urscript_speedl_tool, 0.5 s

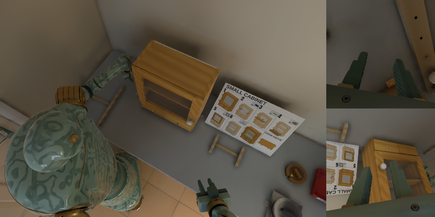R 162 852 62, -11 75 65, -99 -2 -15, 30. L -189 1108 728, 17 98 14, 90 -21 38, 42. Base. Camera 1181, -1 91 42, 100 1 0

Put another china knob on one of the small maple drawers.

speedl(in_tool([-0.001, 0.000, 0.000, 0.00, 0.00, 0.00]), a=5) # right
rq_move(186) # right
speedl(in_tool([-0.048, 0.223, 0.041, 0.16, -0.63, -0.89]), a=5) # left
rq_move(157) # left
set_base([0.000, 0.000, 0.000])
